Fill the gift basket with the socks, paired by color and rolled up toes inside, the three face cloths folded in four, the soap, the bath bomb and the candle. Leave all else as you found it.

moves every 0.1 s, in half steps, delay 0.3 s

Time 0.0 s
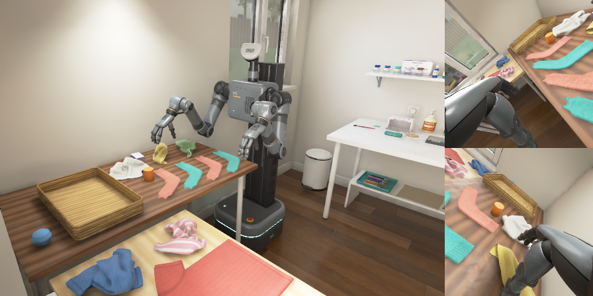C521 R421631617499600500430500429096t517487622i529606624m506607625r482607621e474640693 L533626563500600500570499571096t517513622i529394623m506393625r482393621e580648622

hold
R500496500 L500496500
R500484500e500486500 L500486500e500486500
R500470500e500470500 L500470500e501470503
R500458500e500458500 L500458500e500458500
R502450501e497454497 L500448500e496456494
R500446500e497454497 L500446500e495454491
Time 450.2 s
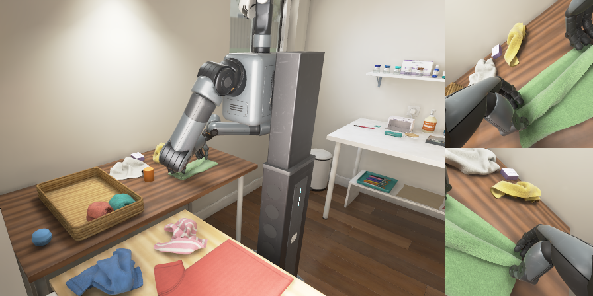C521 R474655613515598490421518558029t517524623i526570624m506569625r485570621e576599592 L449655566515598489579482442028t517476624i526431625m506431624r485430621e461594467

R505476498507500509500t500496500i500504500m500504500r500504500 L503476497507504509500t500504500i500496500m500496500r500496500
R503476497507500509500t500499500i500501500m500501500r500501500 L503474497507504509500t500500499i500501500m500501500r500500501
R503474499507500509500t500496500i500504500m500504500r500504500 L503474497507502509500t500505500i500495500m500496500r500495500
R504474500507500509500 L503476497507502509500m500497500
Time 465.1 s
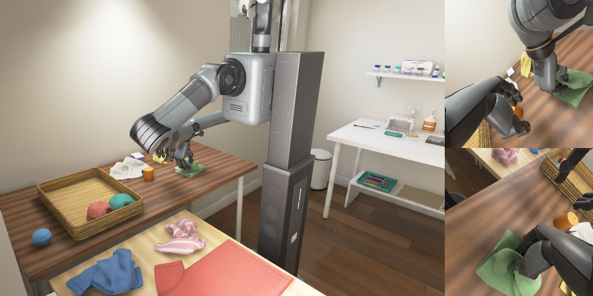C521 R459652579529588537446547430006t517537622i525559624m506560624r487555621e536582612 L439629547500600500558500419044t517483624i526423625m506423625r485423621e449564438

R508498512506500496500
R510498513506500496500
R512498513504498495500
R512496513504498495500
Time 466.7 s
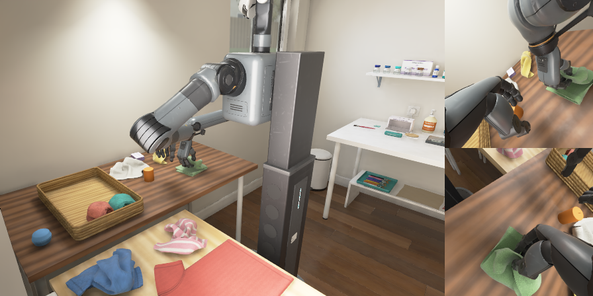C521 R462651583532585542448553433006t517537622i525559624m506560624r487555621e537580614 L439629547500600500558500419044t517483624i526423625m506423625r485423621e449564438

R502498501495500502500t501504499i500497499m500499500r500502500
R500498500495500502500t500499500i500501500m500501500r500505500
R500498500497500503500t500493500i500505500m500505500r499509500
R500500500497500503500t500495500i500503500m500502500r499506500
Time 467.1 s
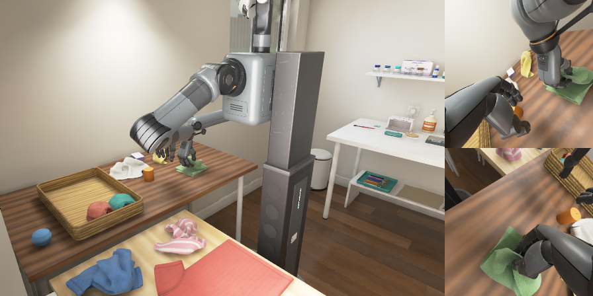C521 R462651583530587539447550431007t517536623i525559624m506560624r487556621e539581615 L439629547500600500558500419044t517483624i526423625m506423625r485423621e449564438

R502500501497500503500t500490500i501507500m500506500r499508500
R502498501497500503500t500496500i500503500m500503500r500503500
R499498502497500503500t500493500i501506500m500506500r499506500
R500498500497500503500t500497500i500503500m500503500r500503500
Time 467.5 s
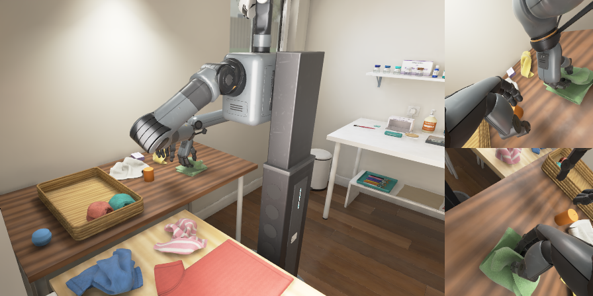C521 R462651583529588537446547430016t517531623i525563624m506563624r486563621e540581615 L439629547500600500558500419044t517483624i526423625m506423625r485423621e449564438

R500498500497500503500t500494500i501505500m500506500r499506500
R500498500495500502500t500497500i500502500m500503500r500503500
R502498501495502502500t500495500i500505500m500505500r500505500
R502498501495502502500i500503500m500503500r500503500
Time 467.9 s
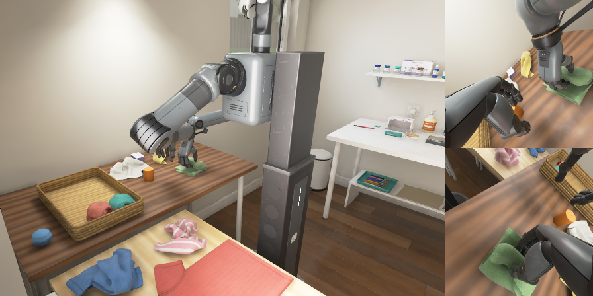C521 R462651583526590535445543429029t517524623i526570624m506570624r485570621e542581616 L439629547500600500558500419044t517483624i526423625m506423625r485423621e449564438

R501490503493500506500t500496500i500504500m500504500r500504500
R503478503490500509500
R503474503487500510500t500497500i500503500m500503500r500503500
R503474503487500510500t500497500i500503500
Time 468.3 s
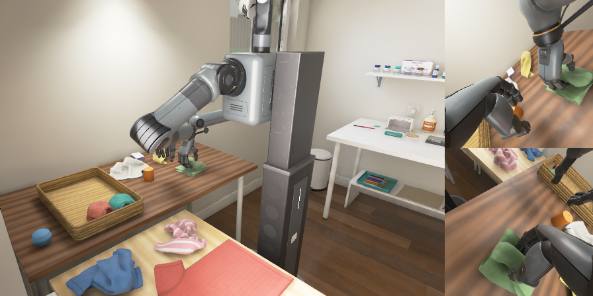C521 R462650583525592531444540427038t517520623i526574624m506574624r485574621e544581616 L439629547500600500558500419044t517483624i526423625m506423625r485423621e449564438

R503474503486500509500i500503500m500502500r500503500
R502474505488500508500t500497500i500503500m500502500
R502474505488500508500m500502500r500502500
R503476503487500510500m500502500
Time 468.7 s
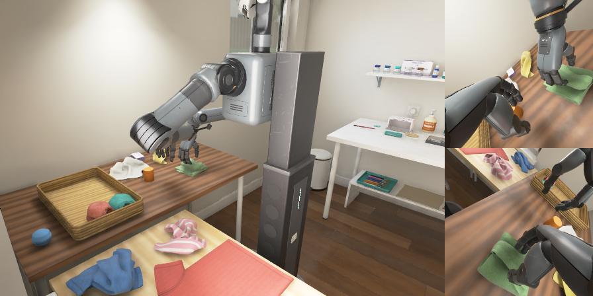C521 R463645583518596523441529424045t517516623i526577624m506577624r485577621e549581619 L439629547500600500558500419044t517483624i526423625m506423625r485423621e449564438

R503486503
R502494501497500501500
R500500500
hold
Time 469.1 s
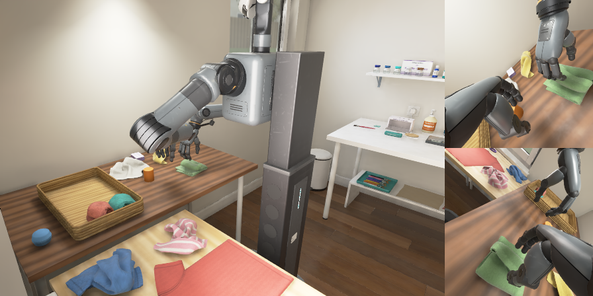C521 R463639584511598514440518422049t517514623i527580624m506580624r484580621e555580621 L439629547500600500558500419044t517483624i526423625m506423625r485423621e449564438

R501500503500502500500m500499500
R510492519499512504500
R519486538495524507500t500501500m500501500r500499500
R524482548494528509500i500499500m500499500
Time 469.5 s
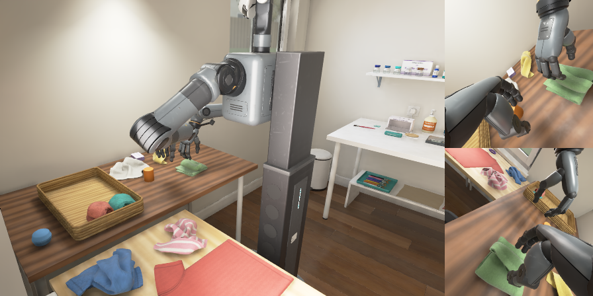C521 R463639584511598514440518422049t517514623i527580624m506580624r484580621e555580622 L439629547500600500558500419044t517483624i526423625m506423625r485423621e449564438

R524482548495528507500i500500501m500500501
R523482546495530507500t500505500i500498500m500498500
R521482545493530506500t500501501r500499500
R523482546493530508500t500504500i500497499
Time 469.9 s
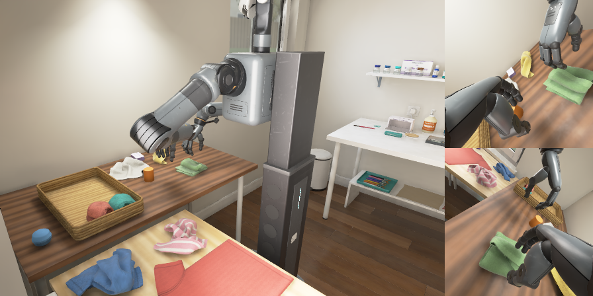C521 R467636593508599508425511435048t517515623i527579625m506579625r485579621e567579624 L439629547500600500558500419044t517483624i526423625m506423625r485423621e449564438

R522482547494530509500t500499500i500499500r500499500
R524482548495528507500m500499500r500499500
R522482543495526507500t500499500
R513490527499516504500
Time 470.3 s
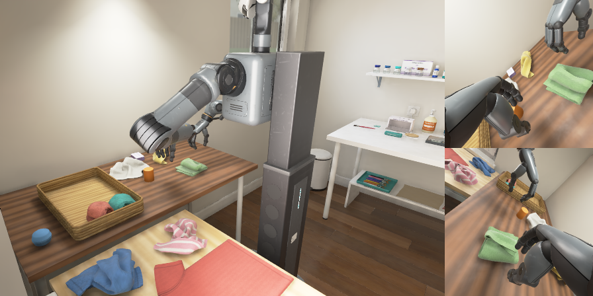C521 R471632602504600503413505451044t517517623i526577624m506578624r485578621e576578624 L439629547500600500558500419044t517483624i526423625m506423625r485423621e449564438

R503498508499506502500
hold
hold
R496508483495490507500
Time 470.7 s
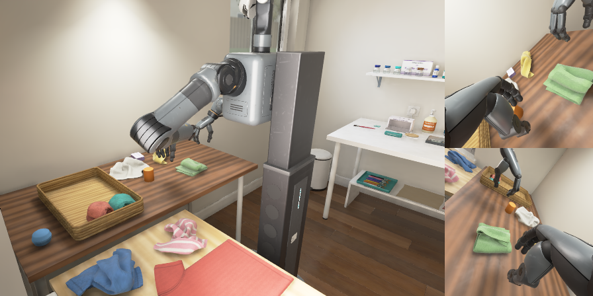C521 R475629609500600500407500464044t517517623i526577625m506577624r485578621e586576623 L439629547500600500558500419044t517483624i526423625m506423625r485423621e449564438

R490514466490482515500r500499500
R489518457487478521500i500499500m500499500
R489518457487478521500
R489520457486476520500
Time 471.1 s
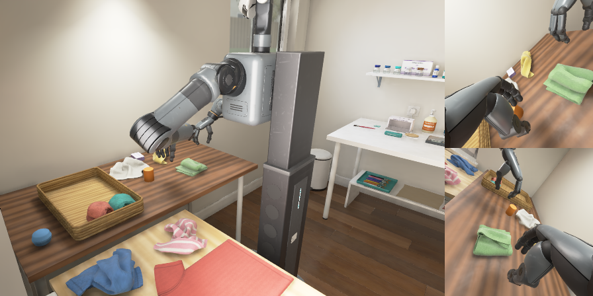C521 R474631605495600496409493459044t517517623i526577625m506577624r485577621e586577622 L439629547500600500558500419044t517483624i526423625m506423625r485423621e449564438

R486520458486476520500
R486518460487478521500t500501500
R486518458487478521500
R488518459486478518500
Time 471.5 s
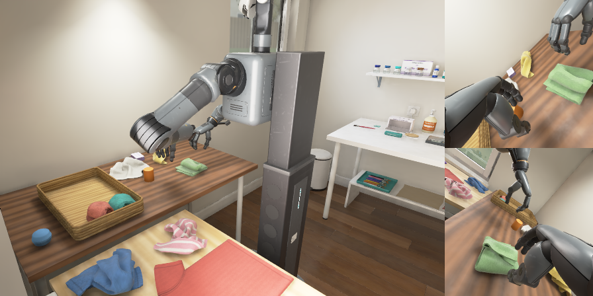C521 R471635596483597485419477446043t517517623i526576625m506576624r485577621e585578621 L439629547500600500558500419044t517483624i526423625m506423625r485423621e449564438

R489518461486480518500r500499500
R492522476490486513500t500504500i500498500m500499500
R497524490495494507500t500501500i500499500
R500526500497500503500t500504500i500498500m500499500
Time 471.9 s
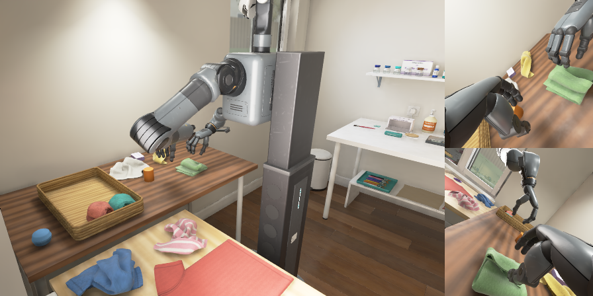C521 R468638587472592472433461437042t517517623i526576625m506576624r485577621e582581619 L439629547500600500558500419044t517483624i526423625m506423625r485423621e449564438

R502526501497500503500t500499500i500499500m500501500r500499500
R502526501499500504500m500499500
R500528500499500504500t500499500
R498528499497500503500
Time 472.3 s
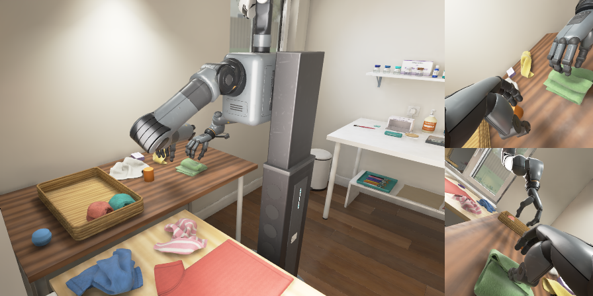C521 R467644585469589467438455436038t517520623i526575625m506576624r485576621e579585616 L439629547500600500558500419044t517483624i526423625m506423625r485423621e449564438

R500524500e492506493
R500514500e496502499
Re498500499
R501500498
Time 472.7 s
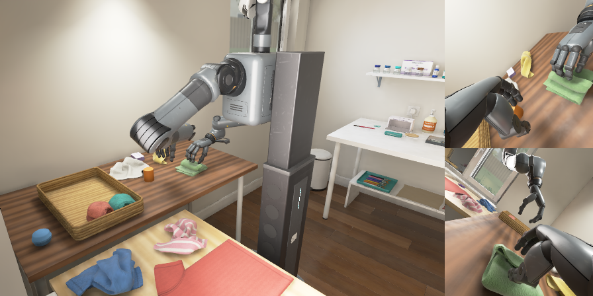C521 R467650585466588465439452437039t517519623i526574625m506575624r485575621e578588613 L439629547500600500558500419044t517483624i526423625m506423625r485423621e449564438

hold
Rr500498500
R498502499503500497500t500504500i500498500m500499500r501494500
R497506497507500492500t500502500m500498500r500498500
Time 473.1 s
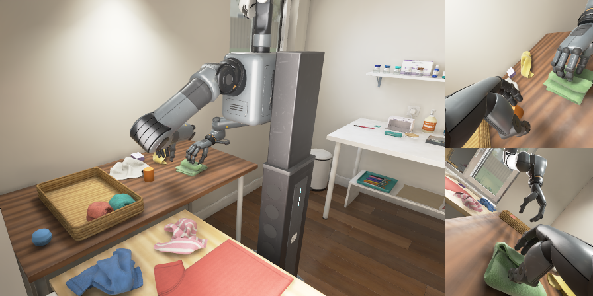C521 R467651585466588465439452437039t517519623i526574625m506575624r485575621e577588612 L439629547500600500558500419044t517483624i526423625m506423625r485423621e449564438

R496506494510500491500t500502500m500499500r500496500
R495506496507500492500t501507499i500496499m500498500r500497500
R495502496503500499500t501513498i499493499m500496500r500496500
R497502497496502505500t501514497i499493499m500496499
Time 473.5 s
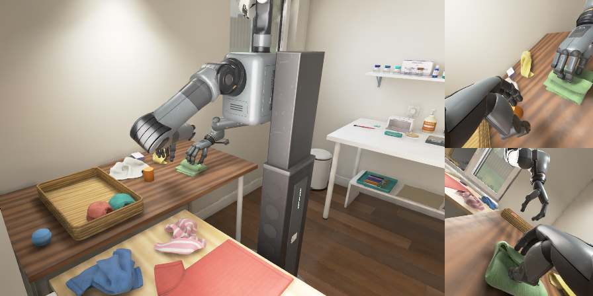C521 R467652584470590468437456436035t517521623i526573625m506573624r485571621e577588613 L439629547500600500558500419044t517483624i526423625m506423625r485423621e449564438

R499502497493502508500t501510498i500494499m500496499r500497500
R499500497493500508500t500507498i500495499m500495499r500496500
R496500499493500508500i500496499
R499502497491500507500t500503500i500497500m500497500r500497500
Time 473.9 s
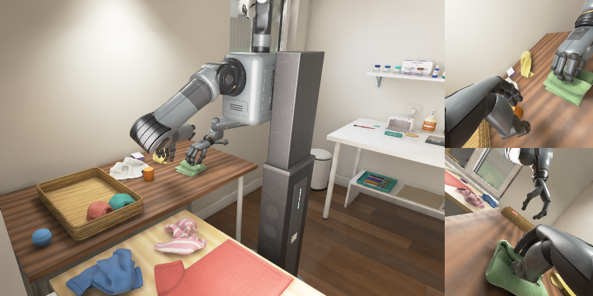C521 R466653583469590469437456436018t518533621i525566624m506570624r486568621e576587614 L439629547500600500558500419044t517483624i526423625m506423625r485423621e449564438

R499502497491500507500t500502500i500497500m500498500r500497500
R497500497493500508500t500503500i500497500m500498500e496506494
R498502499493500508500i500497500m500497500r500497500
R498502499493500508500t500503500i500497500m500497500
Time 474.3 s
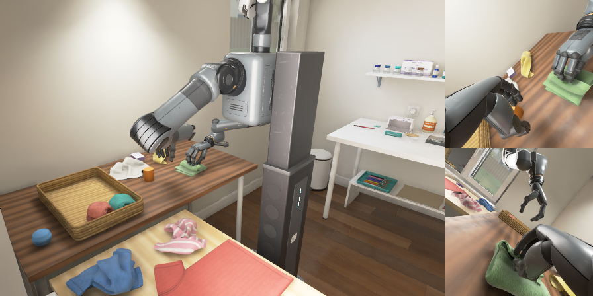C521 R465653583464585463440448439007t518539620i525561623m506565623r486563621e576590610 L439629547500600500558500419044t517483624i526423625m506423625r485423621e449564438

Rt500503500m500497500r500497500
Ri500497500r500497500
Rt500501500i500498500m500498500r500497500
Rt500498501i500499500r500497500
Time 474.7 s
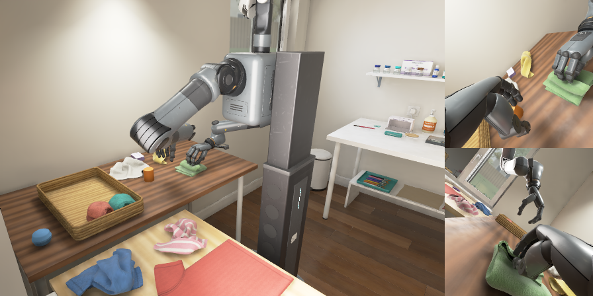C521 R464653582460582459443443442003t518541620i525558623m506562623r486560621e575591609 L439629547500600500558500419044t517483624i526423625m506423625r485423621e449564438

Rt500497501m500500501
Rt500496501
Ri500501500r500499499
Rt499497501
Ri500501501
Rt500498501i500501501
hold
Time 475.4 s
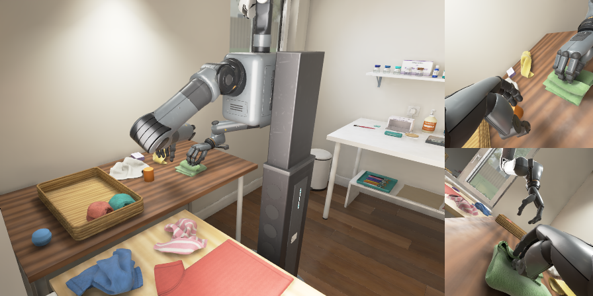C521 R464653582460582459443443442008t517536623i525559624m506560624r487555620e575591608 L439629547500600500558500419044t517483624i526423625m506423625r485423621e449564438

Rr500499500
Rt500499500r500500501
R499498497t500497500i500502500m500501500r500503501
R499496497497500501500t500495500i500504500m500503500r499508500
R499494497t500493500i501506500m500505500r499508499
R497496497r499508500
R496496499499498502500t500495500i500504500m500504500r499506500
R496494499t500496500i500504500m500504500r500505500
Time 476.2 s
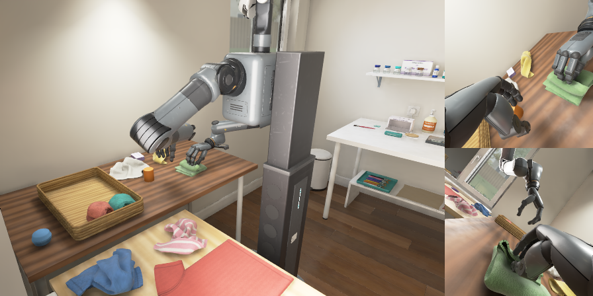C521 R464652582459581458443442442016t517531623i525563625m506563624r486561621e575592608 L439629547500600500558500419044t517483624i526423625m506423625r485423621e449564438

R499494497t500497501
R499496497497500501500t500497501i500503500m500503500r500503500
R497496497
R497494497t500497500i500503500m500503500r500503500
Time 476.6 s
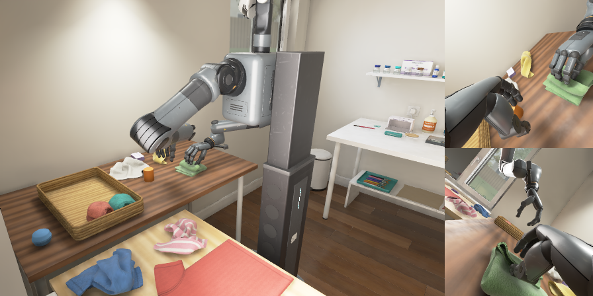C521 R463651581459581458444441442026t517526623i525568625m506568624r486568621e575592608 L439629547500600500558500419044t517483624i526423625m506423625r485423621e449564438

R497494497499500502500
R495496496t500496500i500503500m500503500r500503500
R492496493m500503500r500503500
R487496489t500496500i500504500m500504500r500504500
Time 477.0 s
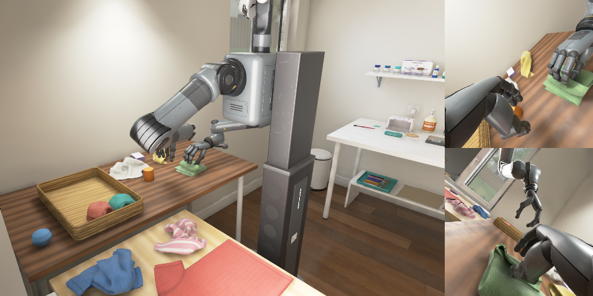C521 R463650581458580457444440443032t517523624i526571625m506571624r485571621e574592608 L439629547500600500558500419044t517483624i526423625m506423625r485423621e449564438

R486496486501500498500
R487496484t500497500i500503500m500503500r500503500
R486496486t500497500i500503500m500503500r500503500
R486496486503500499500t500496500i500503500m500503500r500504500
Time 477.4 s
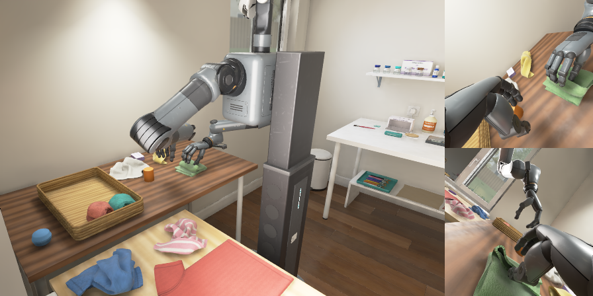C521 R461649579458580456445439443039t517519624i526574625m506575624r485575621e573592607 L439629547500600500558500419044t517483624i526423625m506423625r485423621e449564438

R488496487t500496500i500503500m500503500
R488496487
R488498487
R486496486501500498500i500501500
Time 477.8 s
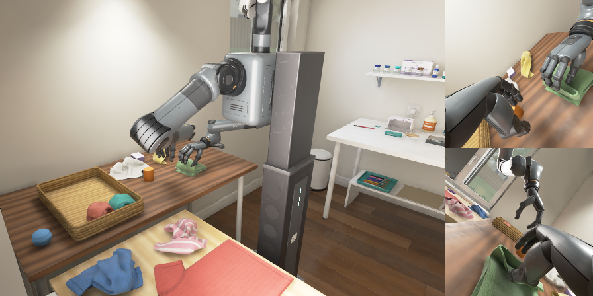C521 R458648576459581457444441442046t517515624i526578625m506578624r485579621e571592607 L439629547500600500558500419044t517483624i526423625m506423625r485423621e449564438

R486496486
R488496487503500499500
R490496487
R489494489
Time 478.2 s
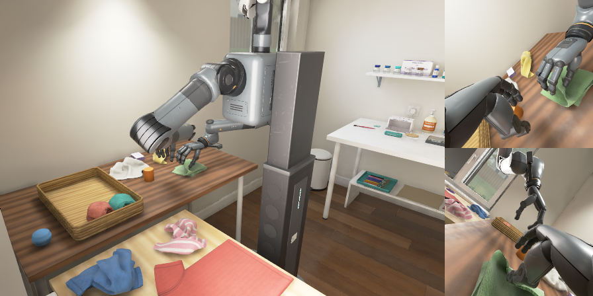C521 R455648573460581458443442442049t517514624i527579625m506580624r484580621e569593607 L439629547500600500558500419044t517483624i526423625m506423625r485423621e449564438

R492490493501500498500
R495484496e498490516
R497482497503500499500e500488517
R498484499503500499500t500501500
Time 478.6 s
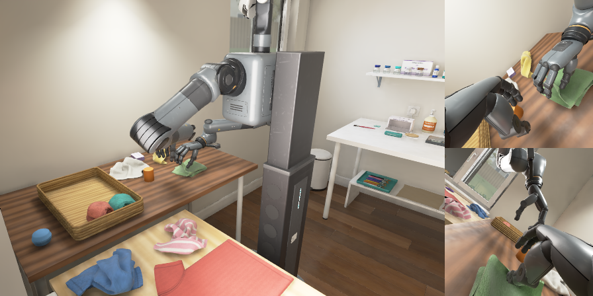C521 R453646570461582459443443441050t517513624i527580625m506580624r484580621e567592607 L439629547500600500558500419044t517483624i526423625m506423625r485423621e449564438

R499484497
R497484497501500498500
R497482497
R497482497503500499500i500499500
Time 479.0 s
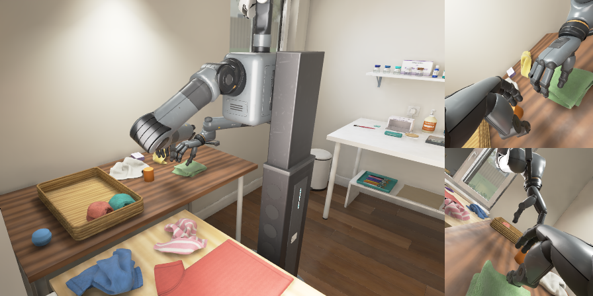C521 R452643570461583460442444441049t517514624i527580625m506580624r484580621e567591610 L439629547500600500558500419044t517483624i526423625m506423625r485423621e449564438

R499484497
R499486497501500498500
hold
hold
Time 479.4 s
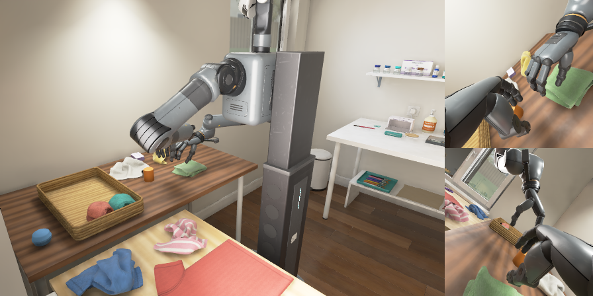C521 R452639569462584461442445440049t517514624i527579625m506580624r484580621e567589612 L439629547500600500558500419044t517483624i526423625m506423625r485423621e449564438

hold
R507492516507506494500t500501500m500499500r500499500 Lt500502500i500498500m500498500r500498500
R515482532511514487500i500499500 Lt500503500m500497500
R518476537513518484500t500504500i500498500 Lt500504500i500497500m500496500r500497500
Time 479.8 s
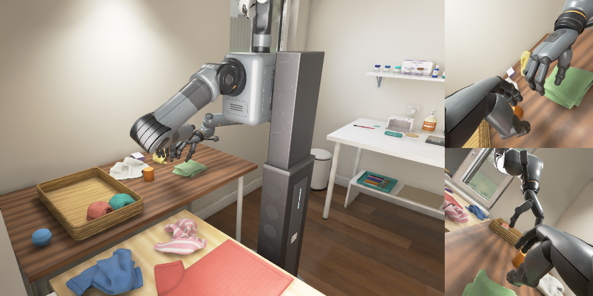C521 R451638569463584461441446440049t517514624i526579625m506580624r484580621e567589613 L439629547500600500558500419044t517483624i526423625m506423625r485423621e449564438

R518478537513518484500t500501500i500499500m500499500r500499500 Lt500502500m500498500
R518478537513516484500t500504500i500498500m500499500 Lt500504500i500496500m500497500r500496500
R516478536512516485500t499500500i500499500m500498500r500499500 Lt500502500i500498500m500498500r500498500
R516480536512518485500t499500500r500499500 Lt500505500i500496500m500496500r500496500
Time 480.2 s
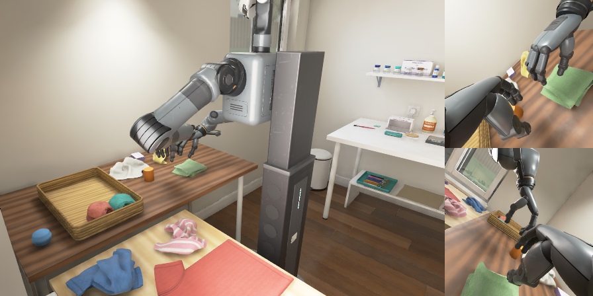C521 R455634577468591473429458443045t517516624i526578625m506579624r485579621e572583619 L439629547500600500558500419050t517486624i527420625m506420625r484420621e449564438

R518482537513518484500t500499500 L499500502t500502500i500498500m500498500r500498500
R513486544510518485500 L505502510500496500500t500505500i500496500m500496500r500496500
R508492550508518486500 L510506517499494497500t500502500i500498500m500498500r500498500
R507498554505518487500 L513506522499492497500t500505500i500495500m500495500r500495500
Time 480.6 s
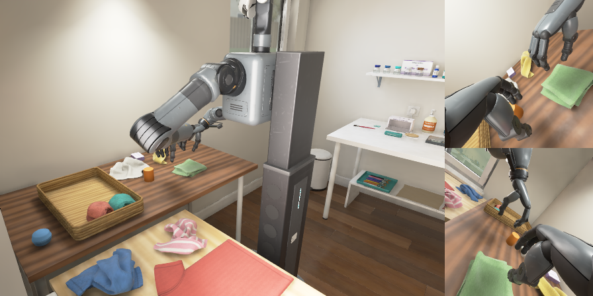C521 R458630584475596484420470449043t516517624i526577625m506577624r485578621e575582620 L439629547500600500558500419057t517490624i527417625m506417625r484417621e449564438

R506498556505518487500 L512506524500492500500t500502500i500498500m500498500r500498500
R508498555505518487500 L512504524499492502500t500505500i500495500m500495500r500495500
R507496554505518487500 L515506523500492500500t500503500i500498500m500497500r500498500
R507498552505518487500 L515506523500494500500t500505500i500496500m500495500r500495500
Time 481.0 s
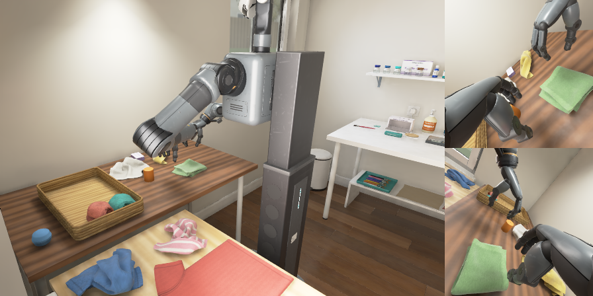C521 R461629595484598492411482459044t517517624i526577625m506577624r485578621e577581620 L441630551501600500562499422065t517494624i527413625m506413625r484412621e449569441

R507498554505518487500 L513506522500494500500t500503500m500497500r500497500
R507498554505518487500 L513506522500492500500t500504500i500496500m500496500r500496500
R507498554505518487500 L514504525502492501500
R507500554503518493500 L520510531502492501500t500504500i500496500m500496500r500496500
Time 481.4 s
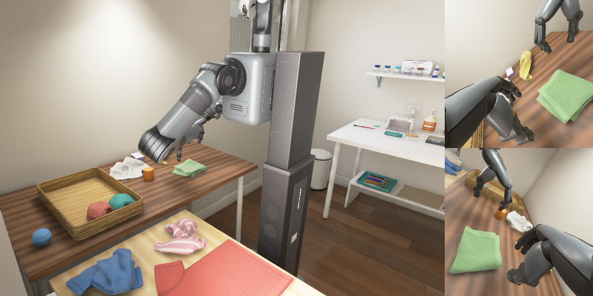C521 R463628607493600497405492471044t517517624i526577625m506577624r485578621e578579622 L444631556500600499566499425073t517498624i528409625m506408625r483408621e451576447

R508502557501518498500 L525518540500492500500e508534546
R510504558500518500500 L527520545500492500500t500503500i500496500m500497500r500496500
R507504559500518500500 L527520545501492503500t500503500i500497500m500497500
R508504557500516500500 L527520545501492503500t501503500i500497500m500497500r500497500
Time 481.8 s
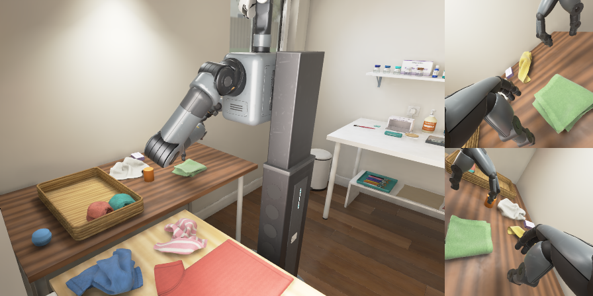C521 R464628621500600500401500486044t517517624i526577625m506577624r485578621e578577624 L448634563500600500571500430083t516503624i528404625m506404625r483404621e453585456

R507502554502516501500 L527520545500492500500t501503500i500498500m500497500r500497500
R506502556502518501500 L527518545502492501500i500497500m500497500r500497500
R507502552500516500500 L527518541502494501500t500501500
R505500532500510500500 L516510526
